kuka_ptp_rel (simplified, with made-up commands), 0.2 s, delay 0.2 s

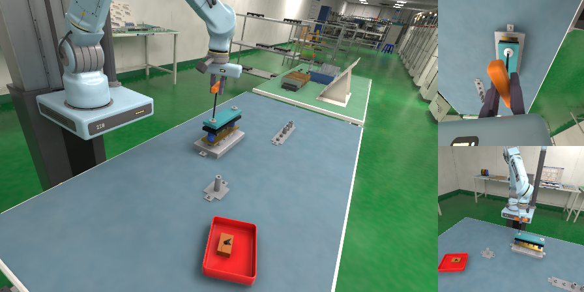R joints 6 29 35 107 -37 58 -84, 510 157 237, 1 0 -100, -96 -29 -1, 17. Torso joints 575. Base. Camera 901 -495 486, -40 76 -52, 84 53 13

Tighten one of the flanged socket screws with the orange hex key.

PTP_REL {A1 3.16, A2 1.74, A3 4.66, A4 -0.35, A5 -4.00, A6 1.68, A7 -20.81}
GRIP(0.0)
